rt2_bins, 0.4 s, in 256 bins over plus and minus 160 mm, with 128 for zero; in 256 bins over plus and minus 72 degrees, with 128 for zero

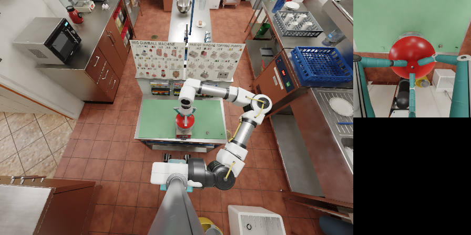R 374 -44 1225, -2 -3 -100, -45 -89 4, 27, tips 0 -19 167, 19 10 167, -17 10 167. Base. Camera 35 -3 2026, 40 3 -92, 6 -100 0

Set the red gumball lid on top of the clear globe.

0 128 128 123 129 128 128 237 128 128 128 128 128 128 128 128 128 128 128 128
